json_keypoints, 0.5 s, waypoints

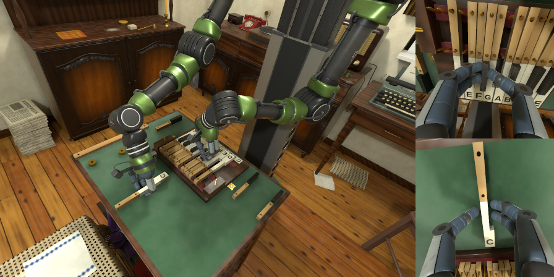R 674 -22 802, 5 0 -100, 0 -100 0, 21, tips 0 -19 145, 12 18 147, -12 18 147. L 443 20 840, -1 8 -100, -1 -100 -8, 6, tips 0 12 144, 12 -11 146, -12 -11 146. Base. Camera 869 364 1397, -58 -47 -66, -70 71 11
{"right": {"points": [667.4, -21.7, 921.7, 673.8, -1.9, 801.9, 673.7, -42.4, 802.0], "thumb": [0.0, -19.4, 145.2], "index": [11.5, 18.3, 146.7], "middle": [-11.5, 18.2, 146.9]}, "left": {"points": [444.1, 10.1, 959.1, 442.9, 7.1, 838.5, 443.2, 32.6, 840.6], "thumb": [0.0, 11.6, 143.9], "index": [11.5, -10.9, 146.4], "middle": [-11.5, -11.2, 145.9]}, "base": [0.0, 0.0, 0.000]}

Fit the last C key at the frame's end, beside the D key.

{"right": {"points": [667.4, -21.2, 920.7, 673.8, -6.5, 800.8, 673.7, -36.7, 800.9], "thumb": [0.0, -15.4, 145.2], "index": [11.5, 13.3, 146.7], "middle": [-11.5, 12.2, 146.9]}, "left": {"points": [443.6, 10.3, 957.5, 442.5, 7.3, 836.9, 442.7, 32.8, 839.0], "thumb": [0.0, 12.8, 144.0], "index": [11.5, -12.1, 146.4], "middle": [-11.5, -12.3, 146.0]}}
